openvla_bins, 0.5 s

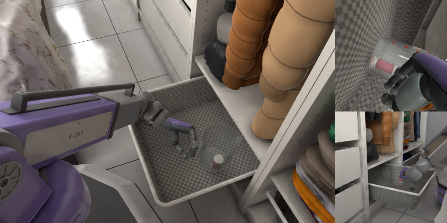R 72 141 945, 25 94 -21, 96 -22 18, 4, tips 14 37 122, 21 57 121, 4 56 122, -12 55 119, -28 57 108. Camera 921, 0 -61 -79

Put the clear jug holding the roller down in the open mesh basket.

129 139 142 126 125 127 0 130 128 127 128 129 129 128 128 128 128 128 128 128 128 128
